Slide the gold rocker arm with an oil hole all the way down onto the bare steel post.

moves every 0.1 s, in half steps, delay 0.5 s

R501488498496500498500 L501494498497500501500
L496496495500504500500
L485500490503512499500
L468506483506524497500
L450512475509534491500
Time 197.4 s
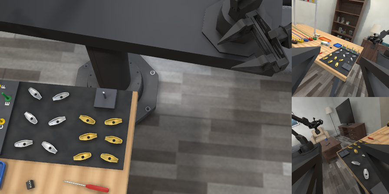C568 R400679365590509457457505410066 L539667345406508468468500595066

L434520471510540490500
L419524465510544485500
L405530462508544481500
L393536458505542478500
L383540455502538476500
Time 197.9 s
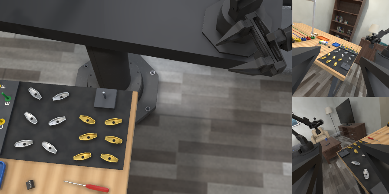C568 R400679365590509457457505410066 L536668344404509475474498597066

L378542452500532475493
L373544450495526475500
L371546449494520474495
L369550448491514475500
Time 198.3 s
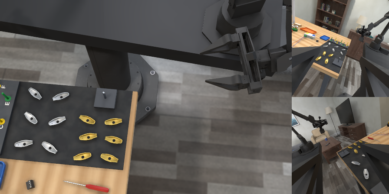C568 R400679365590509457457505410066 L524673339402518499497491600066

L369552448489508474495
L371556449488502475500
L375560453486496475496
L379562455486490475500
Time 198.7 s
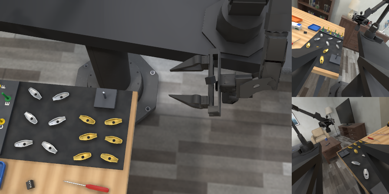C568 R400679365590509457457505410066 L505681332406531516513489598055

L381564454485484474495
L388564455485476474500
L397566458482470474495
L414560465483468477500
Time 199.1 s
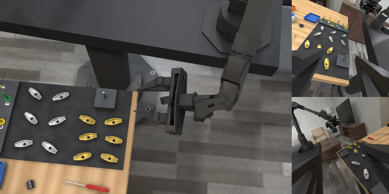C568 R400679365590509457457505410066 L486691325413546519516489598046

L433552473485470481500
L454538480487476486500
L468526483491482491500
L481512485
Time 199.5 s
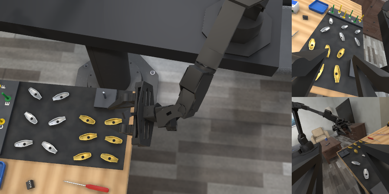C568 R400679365590509457457505410066 L469704319421560509505492600036

L486500488
L490490490495498502500
L489484492
L488482493
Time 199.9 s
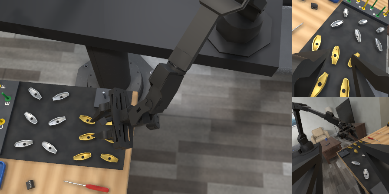C568 R400679365590509457457505410066 L460715316429570493489499599036

L484488496
L480500499495502502500
L476512498
L472524496493502501500
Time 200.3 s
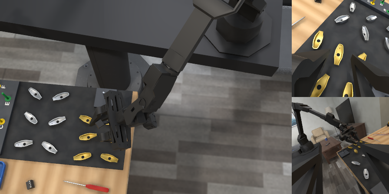C568 R400679365590509457457505410066 L459718315431571490486500599036

L472524494
L471520491495500502500
L474510488497500501500
L479500489496500503464
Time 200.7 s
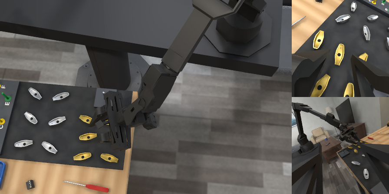C568 R400679365590509457457505410066 L459719315431572490486500599036

L482492491
hold
hold
hold
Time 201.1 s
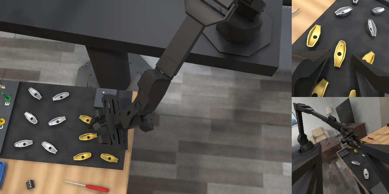C568 R400679365590509457457505410066 L456726315432573489486502599036

hold
L492464498495502504500
L497442505492502507500
L506414519491506509500
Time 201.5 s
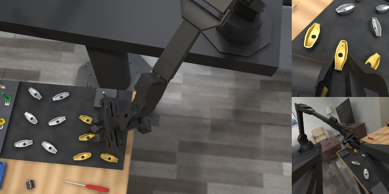C568 R400679365590509457457505410066 L456727314432573489486502599017

L512386533488510509500
L517382552488514509500
L523392571491516509500
L527414589494518506500
L531434598496520503500
L530456596498520499500
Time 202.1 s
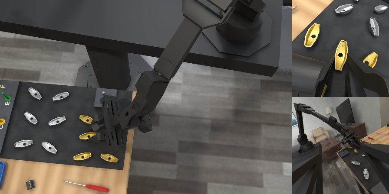C568 R400679365590509457457505410066 L457723316432572489487503599017

L529474586499520497500
L520494568503516495500
L512508550505514496500
L504510530504508497500
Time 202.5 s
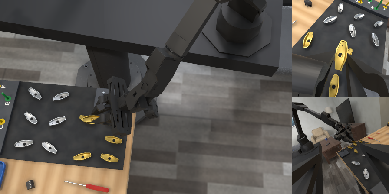C568 R400679365590509457457505410066 L461711327430571493494505600017

L500506516
hold
L495500504499500502500
L494496503
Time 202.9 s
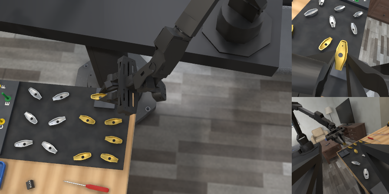C568 R400679365590509457457505410066 L466711339432574501504503600017

hold
L495492504
L494488506498502504500
L495484509
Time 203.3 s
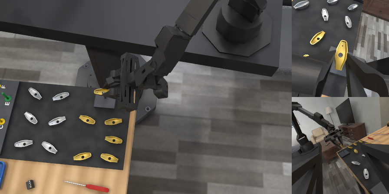C568 R400679365590509457457505410066 L467713342433574503506501600017

L495488509
L495496509499500502500
L494504506
L494510503
hold
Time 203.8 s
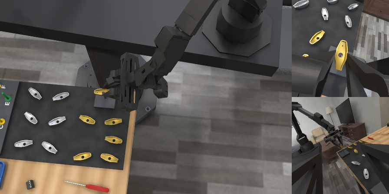C568 R400679365590509457457505410066 L467713342433574503506501600017

L496504503
hold
L496496503499502502500
hold
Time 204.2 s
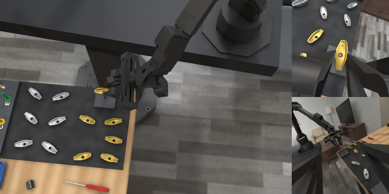C568 R400679365590509457457505410066 L467714343433574503506501600017

hold
L498504499499500502500
L500514496499498502500
L500526496
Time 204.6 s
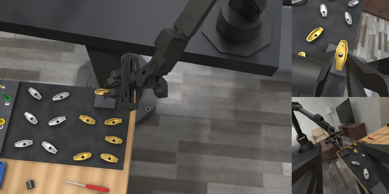C568 R400679365590509457457505410066 L467716343433574503506501600017

L500532496501498503500
L497530496
L497526496
L497518496
L499510497501498503516
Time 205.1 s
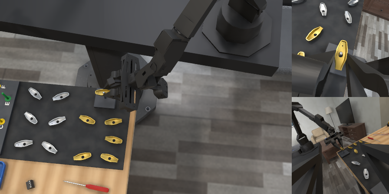C568 R400679365590509457457505410066 L467718343433574503506502600017

L499504497
L499500497
hold
hold
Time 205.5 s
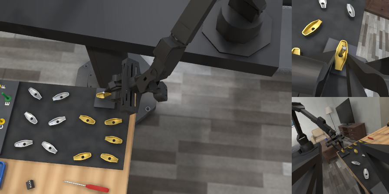C568 R400679365590509457457505410066 L467723343433574503506501600017

hold
L501474498498500504500
L503450495498500508500
L509418496498500512500
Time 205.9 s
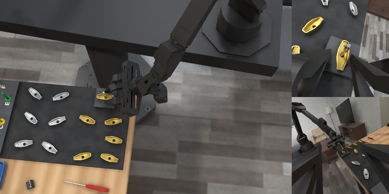C568 R400679365590509457457505410066 L467724343432573503505501600033

L516392491495500518500
L528382490495498518500
L538384493496498516500
L540394494495498513500
L536410497493498512500
L526436498
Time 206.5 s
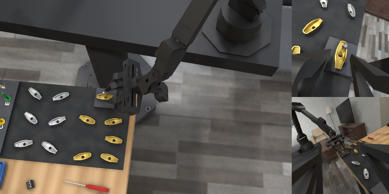C568 R400679365590509457457505410066 L468719343430572503505500600033

hold
hold
L502480496498498504500
hold
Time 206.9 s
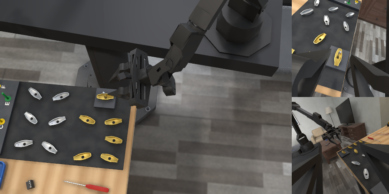C568 R400679365590509457457505410066 L473704342426567502504502600033

hold
hold
hold
hold
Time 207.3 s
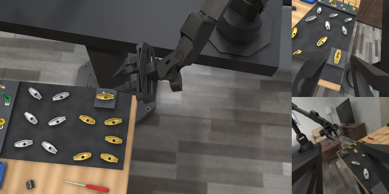C568 R400679365590509457457505410066 L476700343424565501504503600033

hold
hold
hold
hold
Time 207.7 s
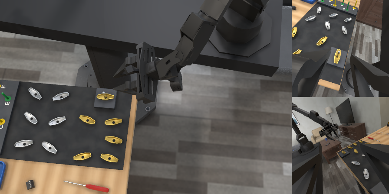C568 R400679365590509457457505410066 L476700343425566501504503600033

hold
hold
hold
hold
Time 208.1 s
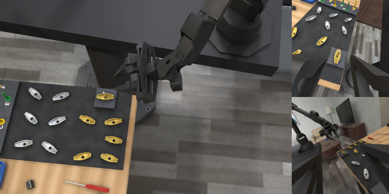C568 R400679365590509457457505410066 L476700343425566501504503600033

done
